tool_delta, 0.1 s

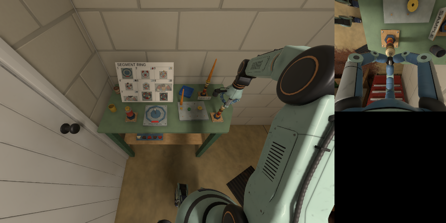R 369 550 447, 0 100 1, 48 0 88, 15, tips 0 -16 132, 13 8 132, -14 7 132. Base. Camera 713, 0 82 58, 100 0 0

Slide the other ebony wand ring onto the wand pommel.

R500500518500500500485t500502499i496498498m504499498
